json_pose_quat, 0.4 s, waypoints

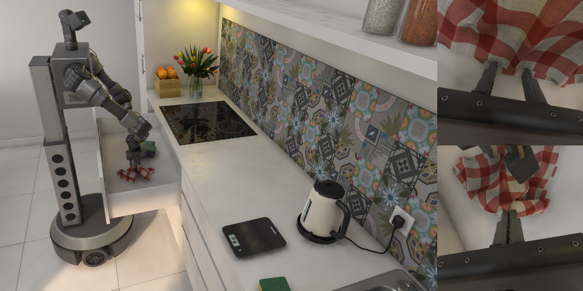R 328 -79 122, 0 21 -98, 100 1 0, 2. L 332 54 20, 0 -9 -100, -100 -4 0, 43. Base. Camera 202 -1917 1323, 31 81 -50, 94 -32 6
{"right": {"position": [0.328, -0.079, 0.122], "rotation": [0.074, -0.700, -0.706, -0.073], "gripper": 0.002}, "left": {"position": [0.332, 0.054, 0.020], "rotation": [0.033, 0.722, -0.691, 0.031], "gripper": 0.043}, "base": [0.000, 0.000, 0.000]}

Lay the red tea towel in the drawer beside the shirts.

{"right": {"position": [0.328, -0.078, 0.122], "gripper": 0.000}, "left": {"position": [0.332, 0.053, 0.012], "rotation": [0.032, 0.722, -0.691, 0.032]}}
